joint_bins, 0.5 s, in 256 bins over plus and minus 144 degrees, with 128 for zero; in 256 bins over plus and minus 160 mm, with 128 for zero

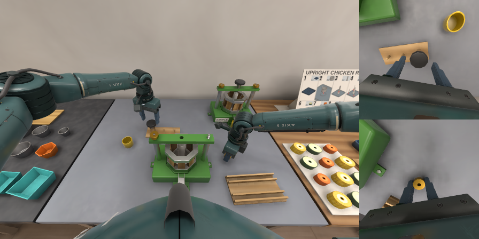R joints 94 45 -123 105 -95 60 7, 423 -217 14, 0 0 -100, 81 -58 0, 28. L joints 93 22 -108 66 -80 76 21, 572 142 100, 0 0 -100, 36 93 0, 68. Torso joints 444. Base. Head 0 43. Camera 112 0 528, 73 0 -68, 0 -100 0

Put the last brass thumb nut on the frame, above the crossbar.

137 130 133 134 136 138 113 0 128 128 128 128 128 128 128 157 128 128 128 128 128 128
